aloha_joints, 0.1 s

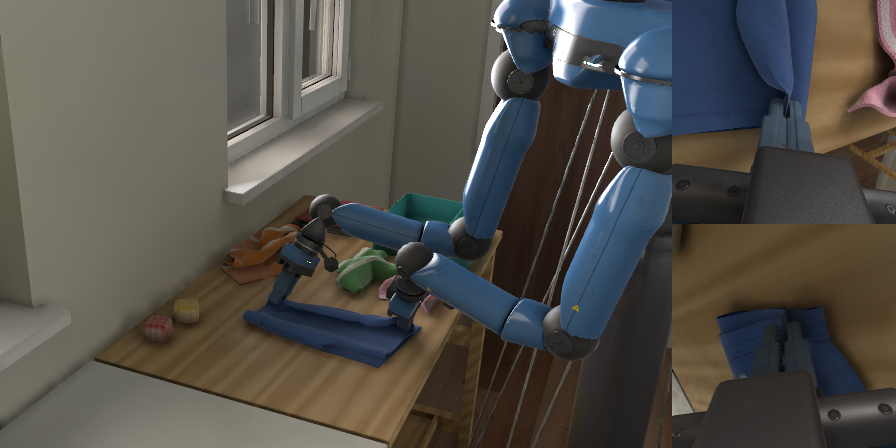R joints 26 4 97 22 -77 23, 536 -347 31, 51 16 -84, -63 -60 -50, 8. L joints -52 5 97 24 -85 8, 286 -192 32, -14 -47 -87, -67 -60 43, 3. Torso joints 651. Base. Camera 830 1204 875, -24 -89 -39, -97 24 4
[-0.905, 0.083, 1.699, 0.416, -1.478, 0.148, 0.04, 0.456, 0.067, 1.693, 0.392, -1.345, 0.406, 0.08, 0.651, 0.000, 0.000, 0.000]

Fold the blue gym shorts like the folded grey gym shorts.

[-0.919, 0.089, 1.700, 0.431, -1.477, 0.166, 0.46, 0.476, 0.060, 1.721, 0.390, -1.372, 0.393, 0.51, 0.651, 0.000, 0.000, 0.000]
